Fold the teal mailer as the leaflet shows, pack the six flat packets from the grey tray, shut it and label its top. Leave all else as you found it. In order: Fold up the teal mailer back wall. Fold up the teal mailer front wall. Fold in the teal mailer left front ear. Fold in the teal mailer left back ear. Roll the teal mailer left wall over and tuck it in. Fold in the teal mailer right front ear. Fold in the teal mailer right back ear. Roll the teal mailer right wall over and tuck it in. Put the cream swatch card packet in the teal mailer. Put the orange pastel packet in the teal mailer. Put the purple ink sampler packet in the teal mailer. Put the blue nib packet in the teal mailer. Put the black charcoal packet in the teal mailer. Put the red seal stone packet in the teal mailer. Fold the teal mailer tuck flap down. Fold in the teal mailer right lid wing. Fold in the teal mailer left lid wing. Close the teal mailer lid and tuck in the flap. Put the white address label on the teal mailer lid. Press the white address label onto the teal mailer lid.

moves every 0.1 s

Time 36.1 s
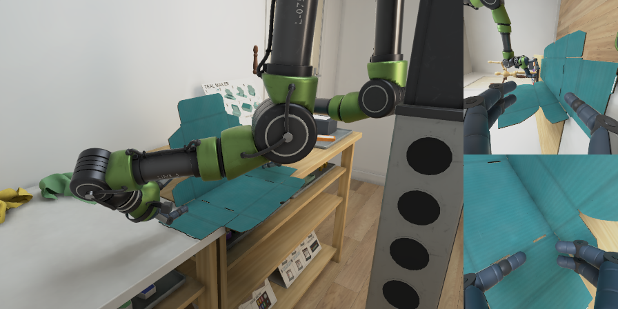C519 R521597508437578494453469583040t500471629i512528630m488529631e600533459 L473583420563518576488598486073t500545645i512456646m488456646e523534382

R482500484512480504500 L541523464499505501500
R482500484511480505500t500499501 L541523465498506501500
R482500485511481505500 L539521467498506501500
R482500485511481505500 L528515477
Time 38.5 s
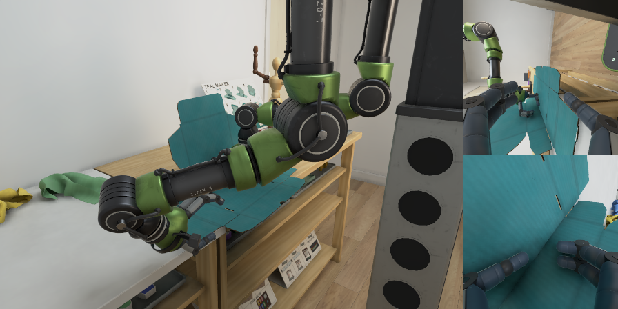C519 R490604482438574473433433470037t500475627i512529630m488529631e593534469 L489592407568521570486598485070t500544644i512457645m488457645e533533383

Rt500493503
Rt500492504 L500500500
Rt500491504
Rt500490505
R500504499t500489505
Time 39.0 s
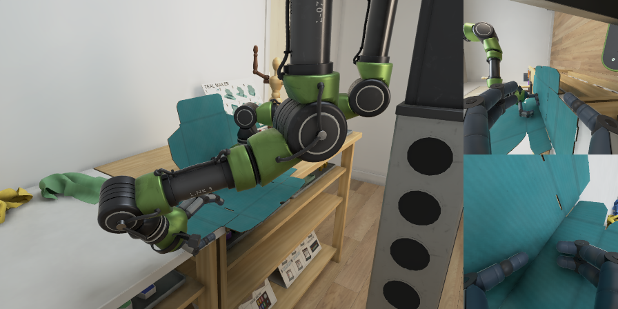C519 R490604482439574473432433469037t500475627i512529630m488529631e593534469 L489592407568521570486598485070t500544644i512457645m488457645e533533383

R500498499t500488505
R502492500t500487505
R511490503499498501500t500487504
R521491506499497501500t500490503
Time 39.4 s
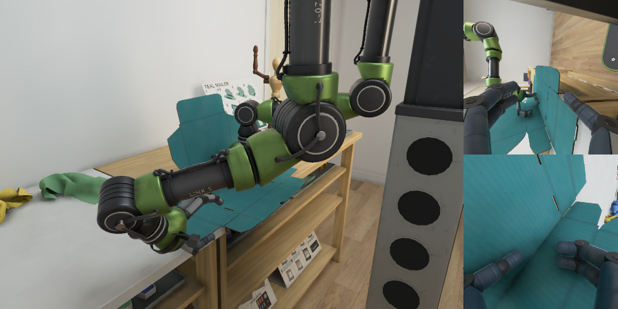C519 R491602482439574472433433469047t500465631i512529630m488529631e594534469 L489592407568521570486598485070t500544644i512457645m488457645e533533383

R526497508499496501500
R525504507499497501500t500498500
R517511505t500500499
R510516502500499500500t500501499
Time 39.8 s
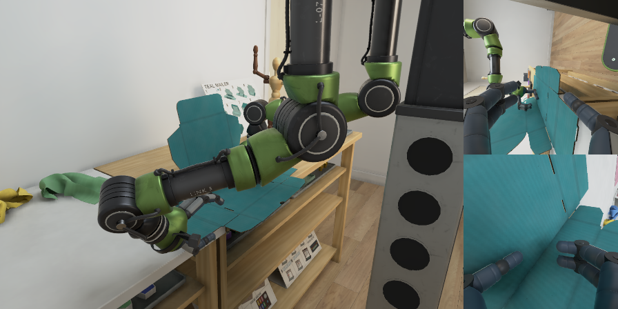C519 R497603485439573469435432467044t500468630i512529630m488529631e599533467 L489592407568521570486598485070t500544644i512457645m488457645e533533383

R505514500t500499500
hold
Rt500492504
hold
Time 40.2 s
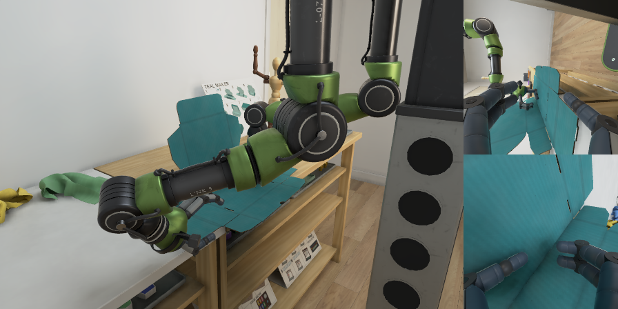C519 R498604485440574470434433466038t500474627i512529630m488529631e599533467 L489592407568521570486598485070t500544644i512457645m488457645e533533383

Rt500489505
Rt500488505
Rt500487505 L496499510498498502500
Rt500486505 L489498526493494506500
Rt500485506 L483498542489491509500
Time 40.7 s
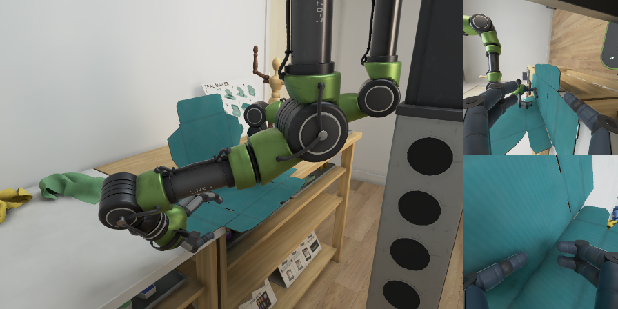C519 R498604485440574470434433466038t500474627i512529630m488529631e599533467 L488592410566524571484597482070t500544644i512457645m488457645e534533383

L480497551487488511500
Rt500484506 L480500550487488511500
Rt500483506 L482504544489489509500
L487510532492492507500
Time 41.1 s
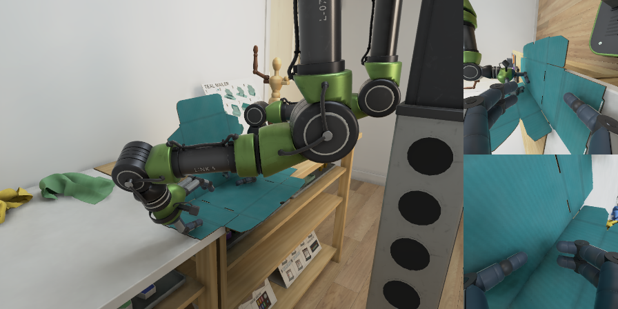C519 R498604485440574470434433466039t500473628i512529630m488529631e599533467 L481593426553543573476590465070t500544644i512457645m488457645e538533380

Rt500482506 L492515518
R499507498t500482506 L494514507
R495508496499501501500t500481506 L490509500
R488508492499502501500 L484504496500501500500
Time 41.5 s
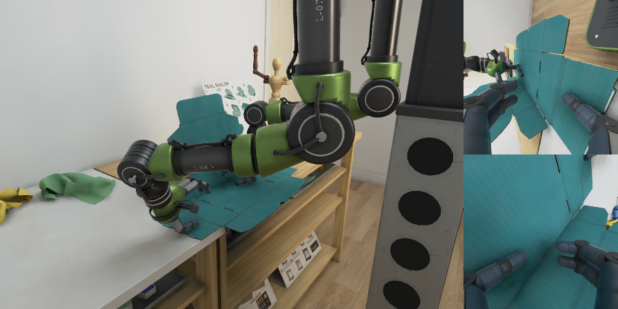C519 R498604485440574470434433466040t500472629i512529630m488529631e599533467 L478597430549547574474588461067t500540644i512457645m488457645e537533379

R481508489498503501500t500481505 L476502493500502500500
R476509487t500482505 L472502492500502500500t500506500
R478510488498502502500 L473502492500502500500t500507500
R482510490 L480501494500502500500t500508500
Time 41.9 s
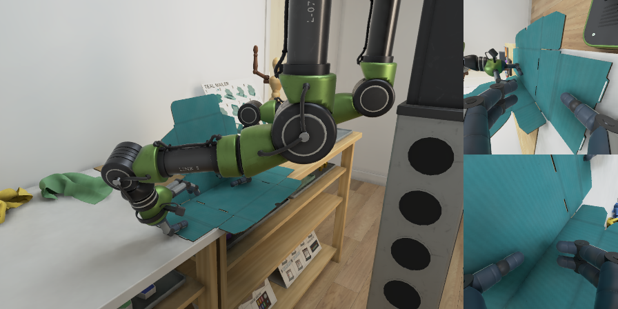C519 R492603482440575472432434468044t500468629i512529630m488529631e595534468 L471597428550547573473588461066t500539644i512457645m488457645e529534381

Rt500484506 Lt500509500
Lt500510500
Rt500485506 Lt500510500
R497511496 L498502500t500511500
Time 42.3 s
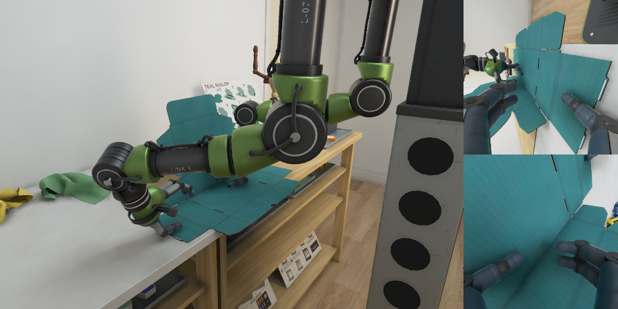C519 R490603481440575473432434468044t500468629i512529630m488529631e593534469 L468597427551547572473588462066t500540644i512457645m488457645e527534381

Rt500486506 Lt500511500
Lt500512500 B500502500
Lt500513500 B500509501
B500522502
